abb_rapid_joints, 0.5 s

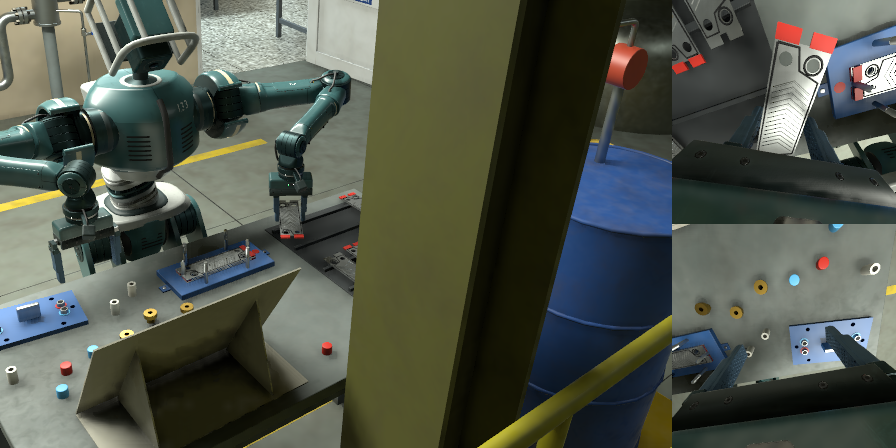R joints 126 72 -122 125 -79 86 -130, 359 -302 169, 1 0 -100, 0 -100 0, 110. L joints 107 71 -116 137 -93 80 32, 308 263 93, 0 2 -100, -54 -84 -1, 58. Torso joints 410. Base. Camera 1640 -743 1041, -65 57 -50, 63 77 6
T_ROB_R: MoveAbsJ [126.5,71.5,-121.6,124.5,-79.3,86.4,-130.4], vmax, fine, tool0;
T_ROB_R: g_MoveTo 110.0;
T_ROB_L: MoveAbsJ [107.4,71.2,-116.2,136.7,-93.4,80.3,32.1], vmax, fine, tool0;
T_ROB_L: g_MoveTo 57.5;
Set_torso [410.3];
Set_base [0.0,0.0,0.0];

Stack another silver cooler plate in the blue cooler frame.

T_ROB_R: MoveAbsJ [126.3,71.6,-121.7,124.6,-79.4,86.2,-130.4], vmax, fine, tool0;
T_ROB_L: MoveAbsJ [103.4,36.6,-108.3,131.9,-88.6,75.6,21.1], vmax, fine, tool0;
T_ROB_L: g_MoveTo 52.6;
Set_torso [411.9];
Set_base [-0.2,0.0,0.0];
